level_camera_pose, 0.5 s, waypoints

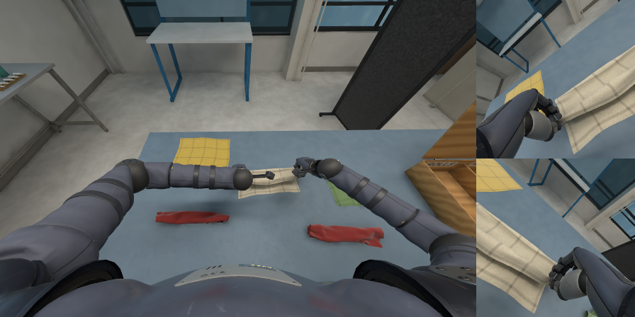R 278 646 372, 1 100 -4, -11 4 99, 0, tips 15 42 122, 21 55 125, 4 54 124, -13 51 122, -28 53 109. L 15 646 337, 1 100 -5, 11 -5 -99, 0, tips 16 -42 123, 20 -56 125, 4 -55 124, -12 -51 122, -28 -52 109. Base. Head 0 54. Camera 715, 0 81 58, 100 0 0
R570662343501600496489504599000t500500500i500500500m500500500r500500500l500500500 L504662334501600495511495401000t500500500i500500500m500500500r500500500l500500500 B500500500 E500500

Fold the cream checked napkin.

R570671340502598482489518598000t501507497i500495498m499500500l500501500 L504671332502598482511482402000t500493498i500507498m500501499 B500500499
